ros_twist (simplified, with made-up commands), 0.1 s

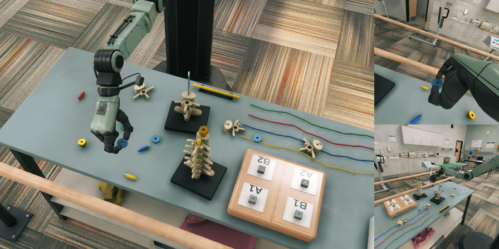R 871 -37 133, 13 32 -94, 97 -25 4, 13, tips 23 33 129, 24 77 131, 8 54 78, -14 51 69. Base. Camera 1452 271 1097, -58 -10 -81, -18 98 1

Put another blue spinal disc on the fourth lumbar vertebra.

twist: {linear: {x: -0.123, y: 0.103, z: 0.077}, angular: {x: -0.01, y: 0.02, z: 0.17}}
gripper: {position: 0.000}
thumb: {thumb_x: 0.001, thumb_y: 0.009, thumb_z: -0.003}
index: {index_x: 0.004, index_y: -0.011, index_z: -0.006}
middle: {middle_x: 0.000, middle_y: 0.000, middle_z: -0.011}
ring: {ring_x: 0.000, ring_y: 0.000, ring_z: 0.000}
cmd_vel: {linear: {x: 0.000, y: 0.000}, angular: {z: 0.00}}
